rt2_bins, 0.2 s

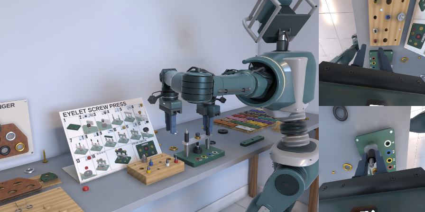R 330 39 120, 0 0 -100, -96 27 0, 19. L 347 331 196, 0 -2 -100, 86 -50 1, 29. Base. Camera -272 1241 540, 58 -78 -22, -81 -59 -3

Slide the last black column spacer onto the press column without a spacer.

0 128 128 128 128 128 128 177 128 128 128 128 128 128 146 128 128 128
